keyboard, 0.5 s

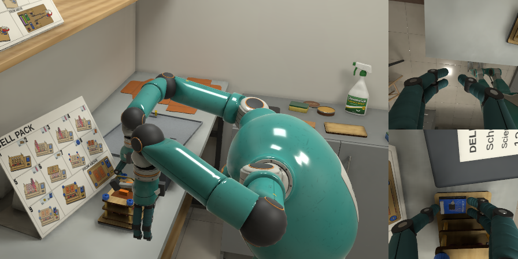R -150 820 1350, 2 100 -1, 97 -2 -26, 52, tips 0 -35 145, 12 34 147, -12 34 147. L -76 687 934, 0 100 0, 14 0 99, 17, tips 0 18 145, 12 -17 146, -12 -17 147. Base. Camera 858, 2 41 91, 100 -6 0

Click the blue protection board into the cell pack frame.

R> r12 i1 e1 j6 z4 thumb 0 -1 0 index 0 1 0
